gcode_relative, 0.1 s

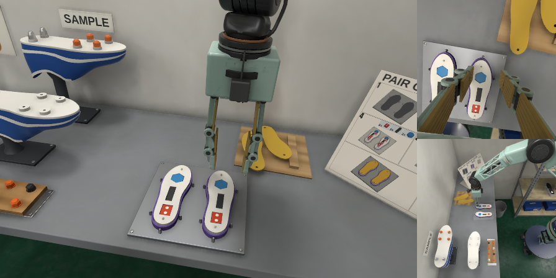R 919 -273 83, 1 -1 -100, 2 -100 1, 59. Camera 444 -264 453, 82 7 -56, 13 -99 7

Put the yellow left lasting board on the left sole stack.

G91 G1 X18.1 Y-10.3 Z0.9 A-0.4 B0.1 C1.6 S61.3
